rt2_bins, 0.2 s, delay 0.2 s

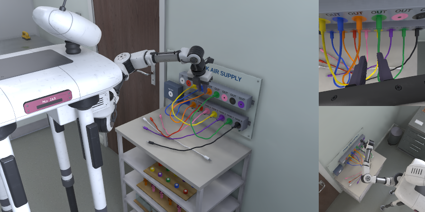R 775 -95 314, 39 8 -92, 20 -98 0, 22. Base. Camera -256 -932 924, 59 66 -47, 75 -66 0

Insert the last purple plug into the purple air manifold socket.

0 94 141 122 129 125 156 204 128 128 128
